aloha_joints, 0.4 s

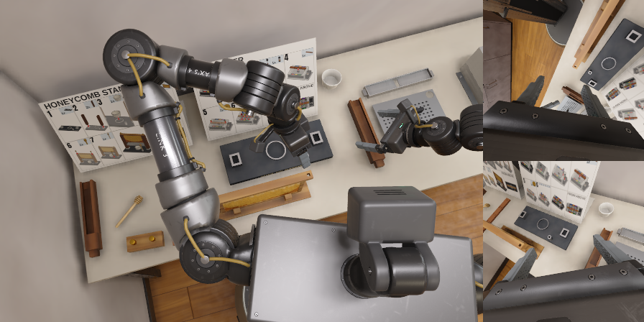R joints 97 43 -118 129 -24 -23 99, 477 -109 287, 35 60 -72, 87 -50 0, 110. L joints 112 32 -90 137 -63 23 -31, 341 104 411, -16 -30 -94, 80 52 -30, 72. Torso joints 855. Base. Camera 10 161 1284, 32 8 -95, 12 -99 -5
[1.952, 0.550, -1.574, 2.386, -1.097, 0.410, -0.549, 0.65, 1.699, 0.754, -2.066, 2.251, -0.427, -0.399, 1.735, 1.00, 0.855, 0.000, 0.000, 0.000]

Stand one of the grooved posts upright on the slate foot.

[1.876, 0.783, -1.672, 2.371, -1.128, 0.372, -0.157, 0.65, 1.696, 0.757, -2.066, 2.253, -0.421, -0.400, 1.730, 1.00, 0.855, 0.000, 0.000, 0.000]
